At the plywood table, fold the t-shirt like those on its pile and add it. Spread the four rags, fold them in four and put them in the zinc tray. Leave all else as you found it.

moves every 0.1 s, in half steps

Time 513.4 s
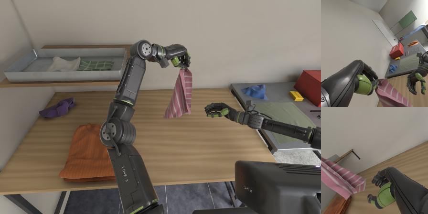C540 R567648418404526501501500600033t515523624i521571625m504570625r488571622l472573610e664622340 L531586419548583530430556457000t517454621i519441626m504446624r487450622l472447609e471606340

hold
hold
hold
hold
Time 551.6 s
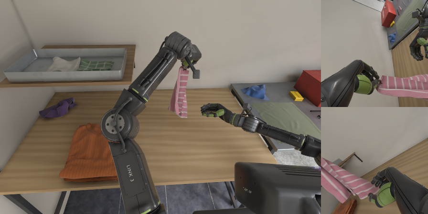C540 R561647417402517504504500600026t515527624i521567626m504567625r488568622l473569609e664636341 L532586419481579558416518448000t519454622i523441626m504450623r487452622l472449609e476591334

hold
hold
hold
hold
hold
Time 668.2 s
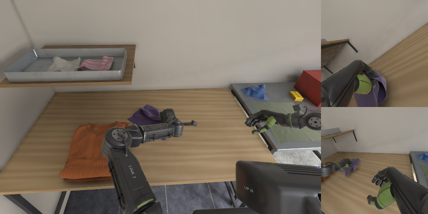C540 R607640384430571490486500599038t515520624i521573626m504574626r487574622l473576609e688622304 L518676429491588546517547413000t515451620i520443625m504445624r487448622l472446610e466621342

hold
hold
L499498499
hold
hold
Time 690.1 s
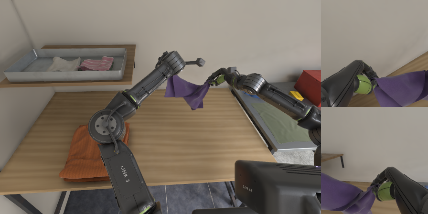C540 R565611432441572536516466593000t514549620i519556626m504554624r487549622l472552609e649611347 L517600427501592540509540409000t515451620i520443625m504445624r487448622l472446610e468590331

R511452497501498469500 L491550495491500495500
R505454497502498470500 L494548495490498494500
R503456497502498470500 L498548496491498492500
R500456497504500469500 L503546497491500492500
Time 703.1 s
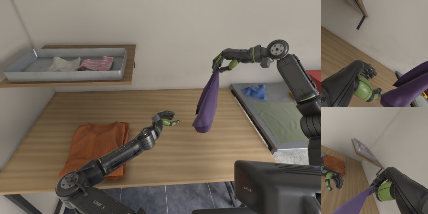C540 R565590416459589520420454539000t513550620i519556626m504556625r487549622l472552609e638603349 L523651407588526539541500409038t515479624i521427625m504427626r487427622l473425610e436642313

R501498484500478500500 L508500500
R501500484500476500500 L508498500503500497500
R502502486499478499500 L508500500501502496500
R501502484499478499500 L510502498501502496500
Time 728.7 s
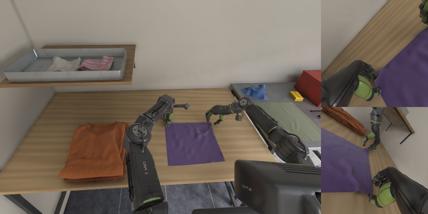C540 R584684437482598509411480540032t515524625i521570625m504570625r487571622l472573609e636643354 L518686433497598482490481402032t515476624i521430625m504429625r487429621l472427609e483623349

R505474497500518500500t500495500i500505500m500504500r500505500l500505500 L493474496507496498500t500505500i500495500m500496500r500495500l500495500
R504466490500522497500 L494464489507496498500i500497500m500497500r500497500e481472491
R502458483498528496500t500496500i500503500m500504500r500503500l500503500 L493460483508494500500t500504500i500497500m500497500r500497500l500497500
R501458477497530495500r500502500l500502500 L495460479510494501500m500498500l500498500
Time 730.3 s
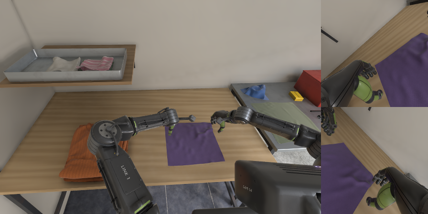C540 R582673414498600507473492596047t515516625i521578625m504578625r487578622l472580610e655628346 L518674408499600503505503400047t515484624i521422625m504422625r487422621l472420609e461606335

R491502462496528499500m500501500r500501500l500501500 L506498452503496500500r500499500
R493502469496524499500 L503498460503498500500e491492489
R494502476497518500500 L504498471e495492493
R496500486499510499500 L502498483
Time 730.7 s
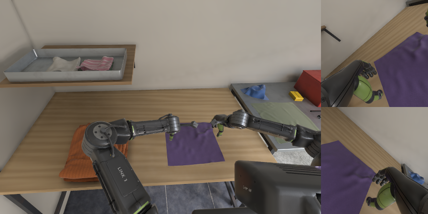C540 R581674409500600505489495599048t515516625i521578625m504579625r487579622l472581610e654627347 L518674400499600506506506400047t515484624i521422625m504422625r487421621l472420609e458604333

L501498493500498500500
hold
hold
R499510501 L501510501
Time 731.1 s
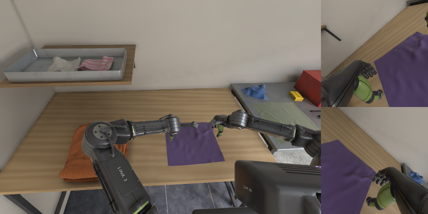C540 R581674409500600505489495599048t515516625i521578625m504579625r487579622l472581610e653627347 L518674400499600506507506400047t515484624i521422625m504422625r487421621l472420609e458604333

R499524504497500500500 L502526504497500500500
R498540506 L503542508496498499500
R496548507496500499500 L505552510496498499500
R498546506e489518506 L502548507497498500500e514524518
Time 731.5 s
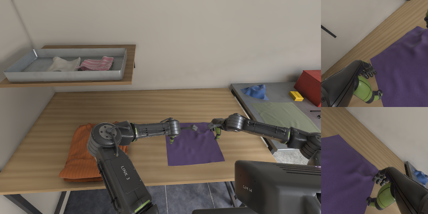C540 R580684410501600502489498599048t515516625i521578625m504579625r487579622l472581610e651631348 L519684402499600503508503400047t515484624i521422625m504422625r487421621l472420609e460609336

R499540501e495514503 L500540503e512516513
R500530497 L501530499
R500526497 L501526496500500500500
R500518497 L500520497
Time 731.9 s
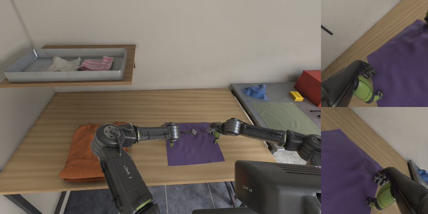C540 R580691410501600502490498599048t515516625i521578625m504579625r487579622l472581610e650634349 L519691402499600502508502400047t515484624i521422625m504422625r487421621l472420609e462612338

R499512499 L500512500
R500508497499500501500 L499506499
hold
Rt501499500 L499506499
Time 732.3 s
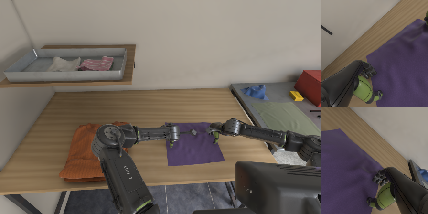C540 R580691410500600502490498599048t514516624i521578625m504579625r487579622l472581610e650635349 L519692402499600502508502400048t515485624i521422625m504422625r487421621l472420609e462613338

hold
Rt501501500r500495500l500496500 Lr500505500l500504500
Rt501506500i500497500m500499500r500494500l500494500 Lt501494500i500503500m500501500r500506500l500506500
R501508499t502512498i500494499m500497499 L499508499t501487498i500506499m500503499
Rt502521496i500490498m500494499 Lt502478496i500511498m500506499r500503500
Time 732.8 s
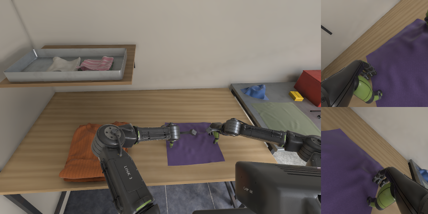C540 R580691410500600501489499599042t514519624i521575625m504578625r487574622l472576610e650635349 L519692402499600502508502400043t514482624i521425625m504423625r487426621l472425609e462613338

Rt503528492i500486497m500492498r500498500l500498500 L499510499t503471492i499514497m500509498r500503500l500502500
Rt502522494i500488498m500492499r500496500l500496500 Lt502478494i499512498m500508499r500504500l500504500
R501504496501500499500t501512497i500491499m500493500r500494500l500494500 Lt501489497i500508499m500507500r500506500l500506500
Rt500501501m500495501r500493500l500494500 L498504493500500500500t500500501r500506500l500506500
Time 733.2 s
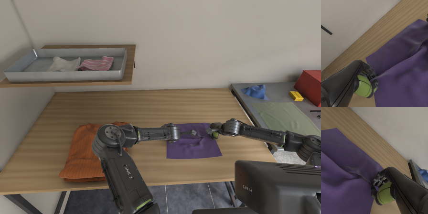C540 R580691411500600503489497599005t517545618i521562623m504567623r487569622l472571610e650635349 L519692403499600503508503400003t517454617i520439623m504433623r487431622l472429609e462613339

Rt499498502r500494500l500494500 Lt499505503i500502501m500503501r500506500l500506500
Rt499495503i500498501r500495500l500495500 L498504496500500500500t499507504i500500501r500505500l500505500
Rt499495503m500499501r500496500l500496500 Lt499506503r500504500l500504500
R500504497500500500500i500500501r500497500l500497500 Li500499501m500501501r500503500l500503500
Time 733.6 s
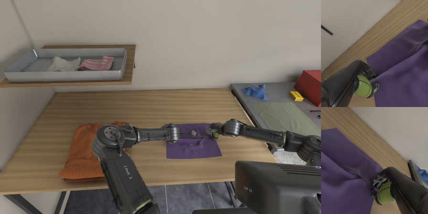C540 R580691411500600503489497599007t516540621i521560624m504564624r487562622l472564610e650635349 L519692403499600504508504400007t516460621i521440623m504436623r487438622l472436609e462614338

Rt500500501i500499500m500498500r500497500l500497500 Lt499509503i500496502m500501502r500498500l500498500
Rt500501500i500499500m500498500l500497500 L498506496500500500500t500504502i500497501m500498501r501500500l501500500
R501506496500500500500t500502499i500498499m500498500r500498500 Lt500496499i500501500m500500501r500501500l500501500
Rt501507498i500495499m500497500r500498500 Lt501487496i500507498m500502499
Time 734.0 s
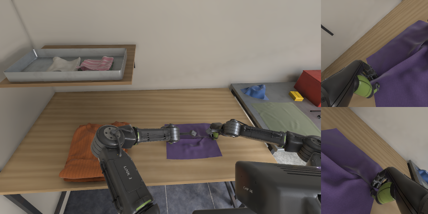C540 R580691411500600504489496599006t516540622i521559624m504562624r487559622l472561610e651635349 L519692403500600504508504400010t516462622i521439624m504436624r488439622l473437610e461614338

R500504497500500500500t501510496i500494498m500496499l500499500 L498506496500500500500t502483494i500510497m500504499
R501504496500500500500t502517492i499490496m500494498 L500506494501500501500t502482492i500510496m500506498r500501500l500501500
Rt502518491i499488496m500494498r500499500l500499500 Lt502483492i500511497r500502500l500502500
R501504496500500500500t502518491 Lt502482491i499511496m500504499
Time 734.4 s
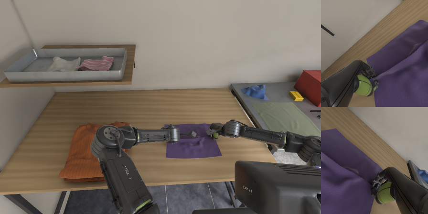C540 R580691411500600505489495599001t516543621i521558624m504560623r487558622l472560610e651636348 L519692403499600506508506401000t516455621i521442624m504440623r487440622l472439610e461614338

Rt503519491l500499500 Li499512496m500504499r500502500l500502500
Ri500487495m500494498r500499500l500498500 Lt502481491i499513496m500505499r500502500l500502500
Ri500486495
Rt503520490r500498500 Li499514495r500502500
Rm501494498 Lt502480490m501506498r500502500l500502500
Li500515495
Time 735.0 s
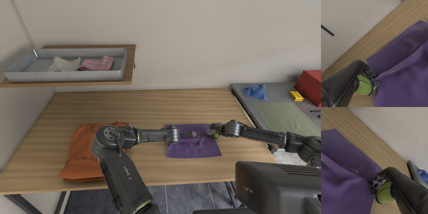C540 R580691411500600505489495599001t516543621i522558624m504559624r487555622l472558610e651636348 L519692403499600506508506401000t516455621i520442624m504442624r487444622l472442610e461614338

Rt502521490l500499500
Ri498486495m500494498 Lt503479490r500501500
Li498515494l500501500
Rm500493498 Lt502478489m500506498r500501500
Ri499485495r500499500l500499500
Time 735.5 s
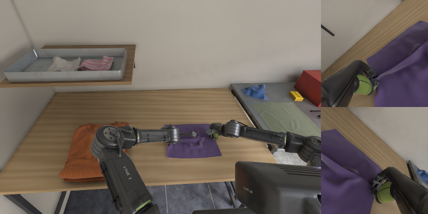C540 R580691411500600505489495599000t516543621i521558624m504558624r487555622l472557610e651636348 L519692403499600506508506401000t516455622i521442625m504443624r487446622l472444610e461614338

Rt503522490
R503504497i500485494 L497504497i500516494
R501496499t503523489i500484494m500493497r500499500l500499500 L499498499
R501488499 L499488499r500501500l500501500
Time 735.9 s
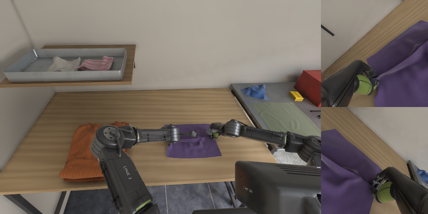C540 R580691411500600505489495599000t516543622i522558625m504558625r487554622l472555610e651635348 L519692403499600505508505400000t517454622i522442625m504444624r487446622l472444609e461614338

R500474500m501492497r500499500 L500474500t502478489
R501464501t502523489r500499500l500499500 L500464500m500505498
R501460501i498483493r500499500 L500462500i498517493
R501464501m500493497 L500464503t502479489e502478494
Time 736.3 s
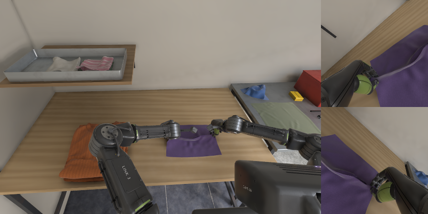C540 R580684411500600505489495599000t516544622i522558625m504556624r487553622l472554610e651633348 L519685403499600505508505400000t517453621i522442625m504444624r487447622l472445609e461611337

R500472503t502523488e499482501 L500472503r500501500
R499482501r500499500 L500480500l500501500
hold
hold
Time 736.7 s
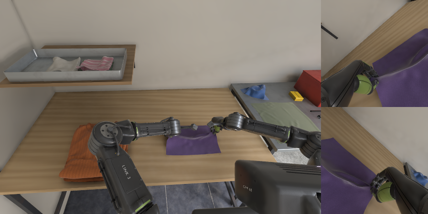C540 R580681412500600505489495599000t516544622i521558625m503556624r487552622l472554610e651630349 L519682404499600505508505400000t517453621i522442625m504445624r487448622l472446609e461608336

R500498497
Rl500499500
R501494499 L500494500
R501486501 L499484504
R500474506503500500500 L499472510503502500500
R498460509 L501460514503506500500
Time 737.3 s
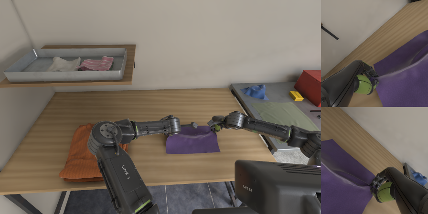C540 R580678413500600505489495599000t516544622i521558625m503556624r487552622l472553610e651629349 L519679405499600506507506400000t517453621i522442625m504445624r487448622l472446609e461607336

R499452510503500500500 L499454516503506500500
R499450513503500500500 L497450519503504500500
R498452514503500500500 L498450520504504501500
R498450514504500501500 L498452520504506501500e505480494
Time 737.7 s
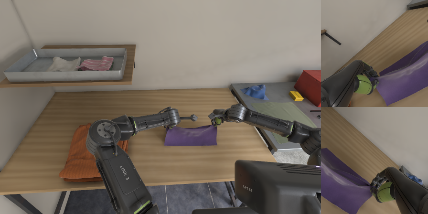C540 R580668416500600507489493599000t516544622i521558625m503556624r487552622l472553610e650625349 L519669409499600508504508400000t517453621i522442625m504445624r487448622l472446609e461604334

R499452516504500501500 L500452518504506501500
R501450517504498501500e494476500 L500450518506506500500
R500452518506496500500 L498450520506506500500
R498452520506496500500 L498452520506506500500
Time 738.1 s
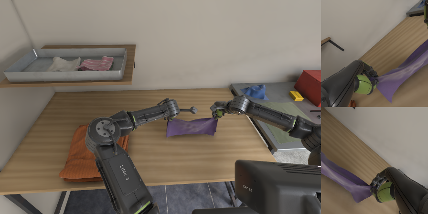C540 R579658420499599511488489599000t516544622i521558625m503556624r487552622l472553610e648620349 L519659414499599511499511401000t517453621i522442625m504445624r487448622l472446609e461600333

R498456520504494501500 L498456517506504500500
R498464514504494501500 L499464513504504498500
R500476508504496501500 L500476508503502500500
R500488503503498500500 L500488503
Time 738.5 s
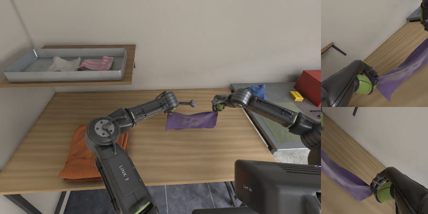C540 R579651423498599513484487598000t516544622i521558625m503556624r487552622l472553610e647618350 L518652417500599514496514401000t517453621i522442625m504445624r487448622l472446609e462599333

hold
hold
hold
hold
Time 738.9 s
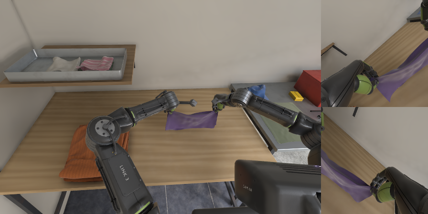C540 R579651424499599514484486598000t516544622i521558625m503556624r487552622l472553610e647618350 L518651418500599514496514401000t517453621i522442625m504445624r487448622l472446609e462598333

hold
hold
hold
hold
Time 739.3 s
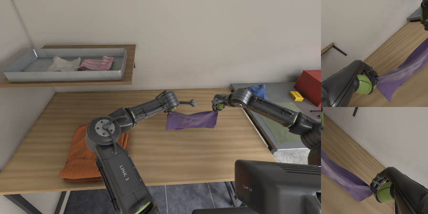C540 R579651424499599514484486598000t516544622i521558625m503556624r487552622l472553610e647618350 L518652418500599514496514401000t517453621i522442625m504445624r487448622l472446609e462598333

hold
hold
hold
hold
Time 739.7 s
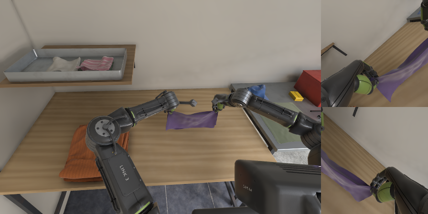C540 R579651424499599514484486598000t516544622i521558625m503556624r487552622l472553610e647618350 L518652418500599514496514401000t517453621i522442625m504445624r487448622l472446609e462598333

hold
hold
hold
hold
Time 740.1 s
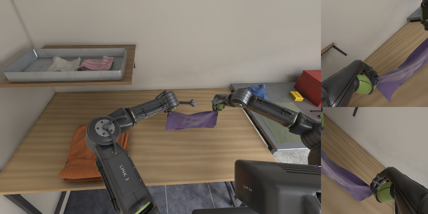C540 R579651424499599514484486598000t516544622i521558625m503556624r487552622l472553610e647618350 L518652418500599514496514401000t517453621i522442625m504445624r487448622l472446609e462598333

hold
hold
R500506497 L500506497503502500500
R500518494501498501500 L500518494
R502530489504498501500 L499530489503502500500
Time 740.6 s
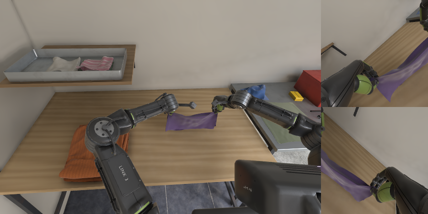C540 R579654423498599514483485598000t516544622i521558625m503556624r487552622l472553610e648619349 L518654417500599515495515401000t517453621i522442625m504445624r487448622l472446609e461599333

R503536481507498501500 L502536480506502500500
R502534464509496502500 L504536466508502500500e482510490
R504530450509496502500e534514482 L504532450508504500500e476508484
R504528442509498502500e533510481 L504528442508504500500e472512483
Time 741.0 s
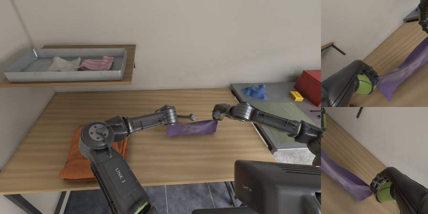C540 R580661415497598521482479596000t516544622i521558625m503556624r487552622l472553610e654624347 L519662409501598521493521403000t517453621i523442625m504445624r487448622l472446609e457602330

R502526440509498502500 L504528442508502500500e475514486
R502530443507498501500 L504532445508502500500
R505534446509496502500 L502534446508502500500
R504536447510496504500 L504536447510504498500
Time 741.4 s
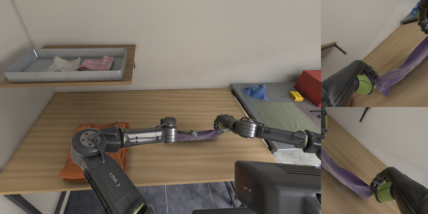C540 R580668404494596528480472594000t516544622i521558625m503556624r487552622l472553610e661628342 L519669398502596528492528404000t517453621i523442625m504445624r487448622l472446609e451606327

R504536447511496502500 L504538447511504499500
R503538449510496501500 L503540449511504499500t502479489
R503538452509496502500 L503540452511504499500e483534495
R504538453510496504500 L503540454511504499500e484534497
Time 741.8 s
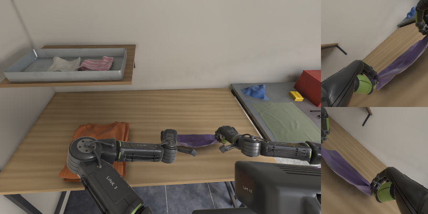C540 R581677394492593535478464591000t516544622i521558625m503556624r487552622l472553610e665635338 L520678388504593537489537408000t517453621i523442625m504445624r487448622l472446609e447614326

R504538456513496503500 L502538456511504499500e487540497
R503538457511496502500 L503538457511504499500m501505498e489542498
R503536457511496502500 L502538459511504499500e493542499
R503530460510496504500 L502532462513504498500
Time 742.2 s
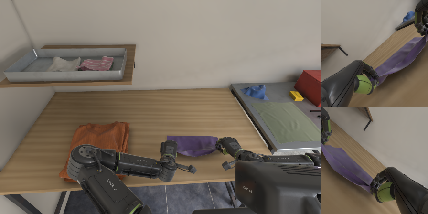C540 R582685385489590543476456586000t516544622i521558625m503556624r487552622l472553610e669642334 L521686379506589544487545412000t517453621i523442625m505445624r487448622l472446609e445623325

R502524464510496504500 L502526464510504498500
R503520473509498502500 L501520472508504500500e490542491
R502512480506498502500e505512491 L500512479507502498500e491538486
R499506489e501502499 L499506489e495522490
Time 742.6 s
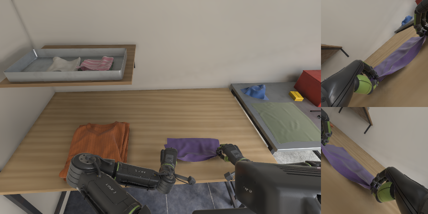C540 R582689380486587547475451583000t516544622i521558625m503556624r487552622l472553610e671647331 L521690374508587549486550415000t517453621i523442625m505445624r487448622l472446609e442631323

R500500494
hold
hold
hold
R500488500499502499500 L500488497497498500500
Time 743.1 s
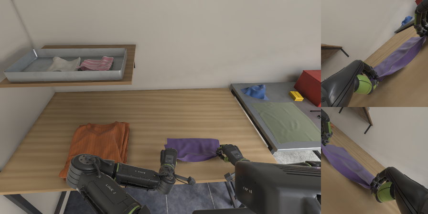C540 R582689380487587547475451584000t516544622i521558625m503556624r487552622l472553610e671647331 L521690374508587549486550414000t517453621i523442625m505445624r487448622l472446609e442632323

R500476500494502498500 L501476499493498502500
R498462496487504497500 L503462497487496502500
R500456494484506494500 L502454494485494502500
R500452494484506494500 L502450494483494504500
